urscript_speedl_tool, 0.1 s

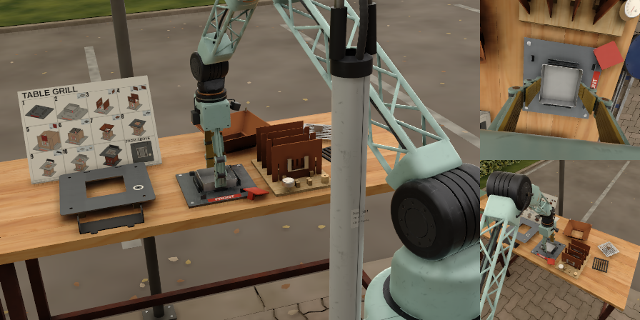R -115 816 1669, -1 100 1, 27 1 -96, 99. Camera 852, -2 42 91, 100 5 0

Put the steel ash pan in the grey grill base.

speedl(in_tool([-0.001, 0.002, 0.013, 0.00, 0.00, 0.00]), a=5)
rq_move(125)
